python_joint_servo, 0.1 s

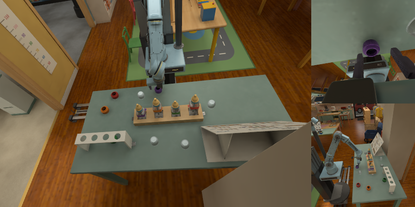R joints -12 26 -13 119 -5 51 -19, 458 19 65, -15 0 -99, 0 -100 0, 59. Torso joints 497. Base. Camera 1086 75 806, -56 -10 -82, 2 99 -13
arm.servo_j([-0.216, 0.456, -0.219, 2.083, -0.094, 0.897, -0.330])
arm.gripper.move(0.059)
torso.move(0.497)
base.move(0.000, 0.000, 0.000)

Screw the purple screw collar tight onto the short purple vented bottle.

arm.servo_j([-0.237, 0.459, -0.215, 2.127, -0.084, 0.868, -0.301])
